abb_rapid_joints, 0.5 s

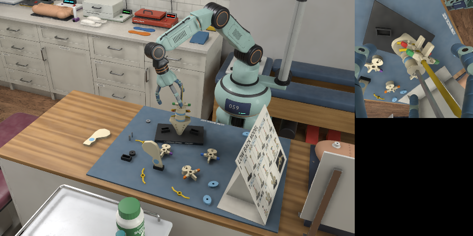R joints 35 39 72 15 84 -144, 470 -259 222, -11 34 -93, -23 90 36, 129, tips 0 -72 147, 63 36 147, -63 37 147. Torso joints 321. Base. Camera 1759 187 1054, -78 -26 -57, -33 94 3
MoveAbsJ [34.9,38.8,71.7,14.7,83.6,-143.8], vmax, fine, tool0;
g_MoveTo 129.3;
Set_thumb [0.0,-72.4,146.9];
Set_index [63.1,36.4,147.5];
Set_middle [-63.0,36.6,147.0];
Set_torso [320.9];
Set_base [0.0,0.0,0.0];

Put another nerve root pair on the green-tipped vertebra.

MoveAbsJ [31.8,35.9,66.8,12.8,89.0,-115.2], vmax, fine, tool0;
g_MoveTo 95.5;
Set_thumb [0.0,-59.9,147.0];
Set_index [45.5,26.4,146.8];
Set_middle [-44.4,25.8,146.9];
Set_base [0.0,0.1,0.0];
